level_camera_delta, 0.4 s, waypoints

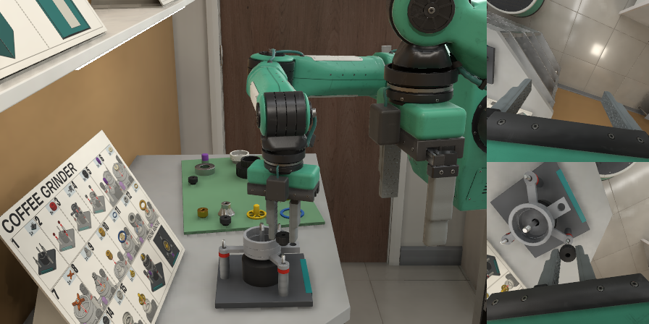R 56 442 870, 0 100 0, 94 1 -33, 25. L 171 256 556, 0 100 0, 13 0 -99, 110. Camera 1457, -1 34 94, 100 3 0

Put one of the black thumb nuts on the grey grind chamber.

R501506500500502500494 L500500500500499500500
